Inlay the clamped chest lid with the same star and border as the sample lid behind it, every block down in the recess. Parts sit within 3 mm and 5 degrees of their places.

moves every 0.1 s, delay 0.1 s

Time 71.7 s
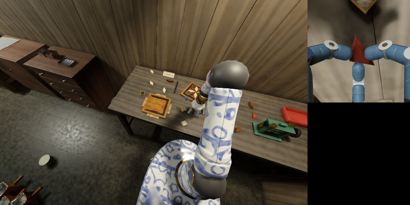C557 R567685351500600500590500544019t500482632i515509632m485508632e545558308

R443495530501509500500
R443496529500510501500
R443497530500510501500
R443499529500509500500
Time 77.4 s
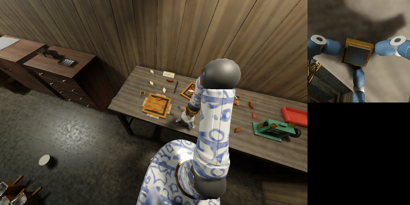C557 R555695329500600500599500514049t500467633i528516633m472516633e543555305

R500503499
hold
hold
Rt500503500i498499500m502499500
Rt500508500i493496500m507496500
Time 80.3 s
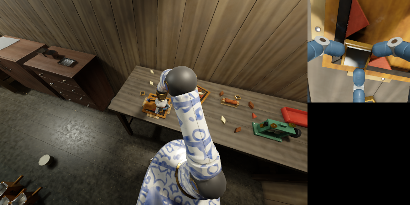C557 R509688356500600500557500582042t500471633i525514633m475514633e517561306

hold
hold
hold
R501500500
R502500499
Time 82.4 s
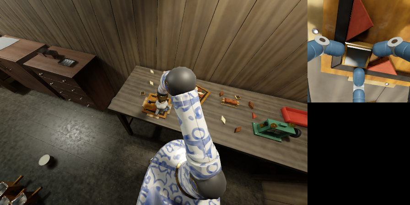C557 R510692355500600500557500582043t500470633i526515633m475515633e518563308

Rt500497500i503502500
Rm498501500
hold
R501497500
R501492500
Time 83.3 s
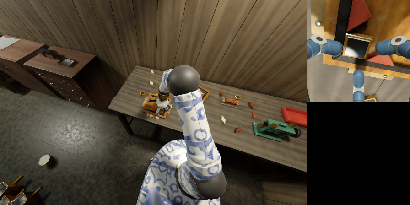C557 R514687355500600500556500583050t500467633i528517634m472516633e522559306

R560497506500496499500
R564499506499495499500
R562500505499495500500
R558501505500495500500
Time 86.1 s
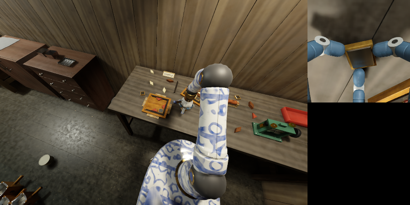C557 R558693359500600500546500589042t500471633i525515633m475515633e547564313

R500490500
hold
hold
hold
R491493504500503500500
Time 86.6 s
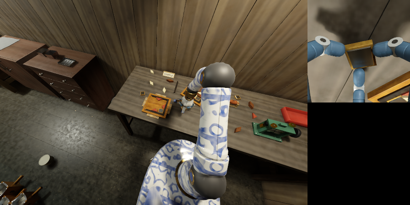C557 R558690359500600500546500589042t500471633i525515633m475515633e547562311

R479486509500507500500
R464483516500514500500
R453485521500521500500
R446491524500527501500
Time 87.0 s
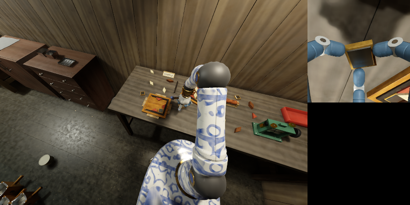C557 R547685364500600500558500581042t500471633i525515633m475515633e537561311

R444497524501529501500
R448502522501526500500
R455505519500521500500
R469510514500513500500
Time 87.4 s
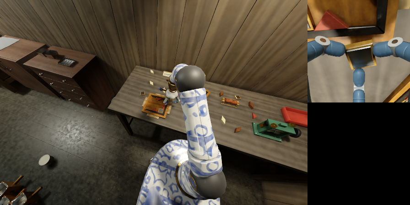C557 R525684373500600500585500553042t500471633i525515633m475515633e522568313

R482513508501506500500
R492509503
hold
R500500500
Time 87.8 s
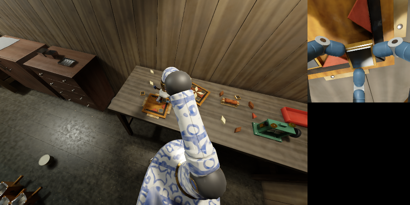C557 R518689376501600500589499545042t500471633i525515633m475515633e518572315

R501500500
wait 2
R499501500
R499502501
R499504501
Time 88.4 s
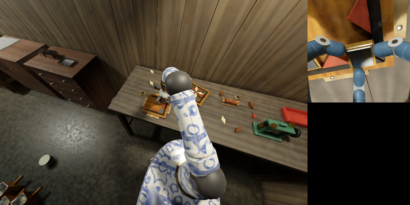C557 R517689376500600500589500546042t500471633i525515633m475515633e518573315

R500505500
R500507500
R500507500
R501505501
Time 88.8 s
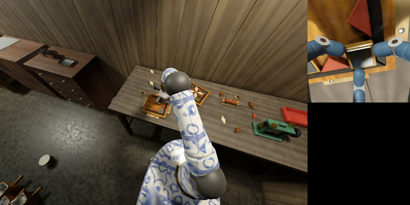C557 R517692376500600500589500546042t500471633i525515633m475515633e518575316

R503502501
R503501501
hold
hold
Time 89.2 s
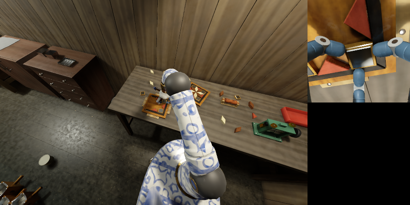C557 R518693377500600500589500546042t500471634i525515633m475515633e519575316

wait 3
R501500500
hold
hold
Rt500502499i498498500m502499500
Rt500501500i499500500m501500500
Rt500499500i501501500m499501500
Rt500498500i502501500m498501500
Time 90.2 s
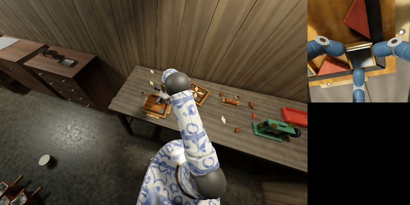C557 R518693377500600500589500546042t500471634i525515633m476514633e519575316

Rt500497500i503502500m497502500
Rt500497500i503502500m497501500
Ri503502501
hold
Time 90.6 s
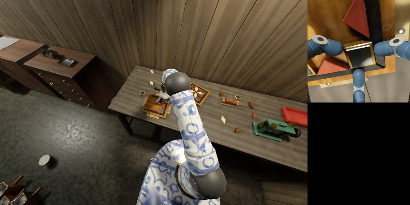C557 R518693377500600500589500546048t500467634i527516633m473516633e519575316

R500497500i502501501
R500493500
R505488498t500502499i499499499m502499499
R513483495500501500500t500503499i496497499m503498499
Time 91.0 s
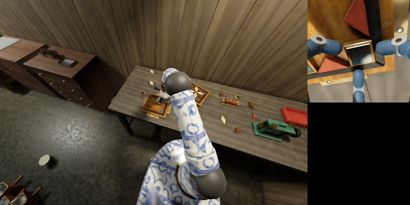C557 R519690377500600500589499546049t500467634i529517634m472516633e519573315

R529484489500503501500t500501500i499499500m501500500
R546490483500505501500t500501499i498498499m502499499
R558496479499506500500i500500499m500500501
R563498477499507500500t500501500i497498498m502499499
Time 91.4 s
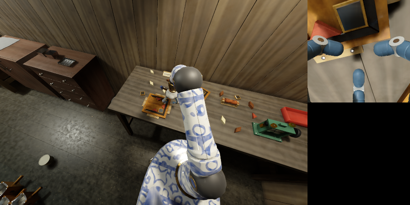C557 R536685370500600501592500540044t500469632i526515632m474515632e528565313

R563499476499509500500
R563499476500510499500m502499499
R564499476500510499500i502501501m498501501
R564499476499510500500m498501501
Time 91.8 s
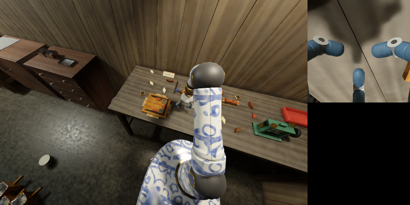C557 R563685360500600501596500527041t500470633i524514631m476514632e543561311

R564499476499510500500
R563499476500510499500
R563499476500510499500
R563499476500510500500
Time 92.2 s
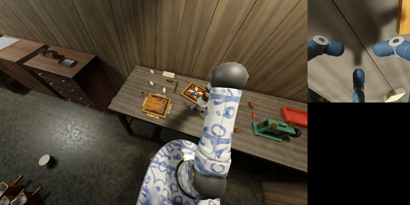C557 R590685350500600500599500513044t500470633i526515632m474515632e557560308

R564499476500510500500
R564499477500509499500
R561499477499508499500e530510496
R556500478499506500500e528512496
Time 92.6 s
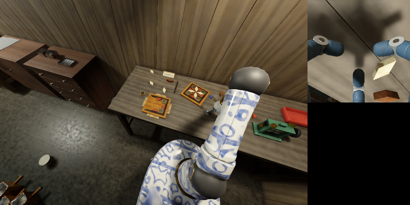C557 R617685341500600500600500499044t500470633i526515632m474515632e572563306

R546503483500505500500
R532508488
R518508493500501499500
R507504497
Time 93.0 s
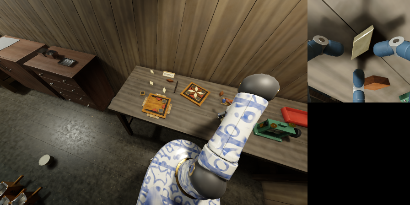C557 R631687335499600500600501495044t500470633i526515632m474515632e581568305

hold
hold
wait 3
R499500501
hold
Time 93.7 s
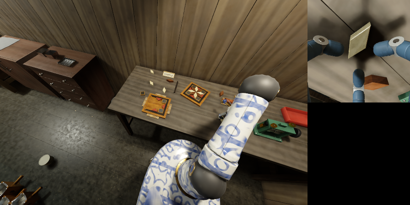C557 R632687335500600500600500494044t500470633i526515632m474515632e581568305

hold
hold
R500505500
R500511501500501500500
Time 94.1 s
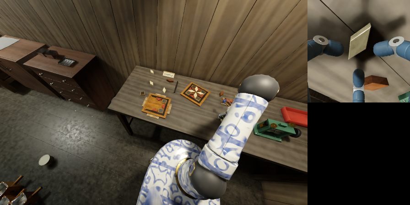C557 R631687335500600500600500494044t500470633i526515632m474515632e581569305

R501514501
R501514501
R500511500
R500506501
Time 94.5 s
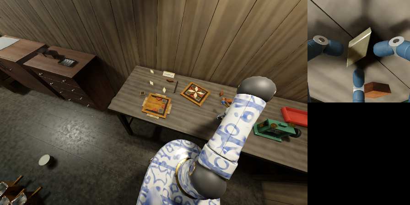C557 R632693335500600500600500493044t500470633i526515632m474515632e583572307

R500502500
hold
R500500500
Rt500504499i498499500m502499500
Rt500510499i493496500m507496500
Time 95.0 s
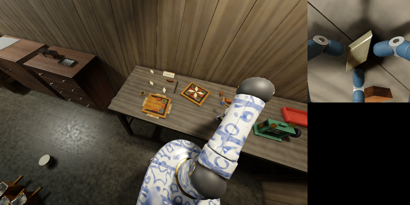C557 R632694335500600500600500493044t500470633i526515632m474515632e583573307

Rt500511499i490494500m510494500
Rt500501499i498499499m501499499
Rt500500499i498499499m501499499
Rt500501499m501499498
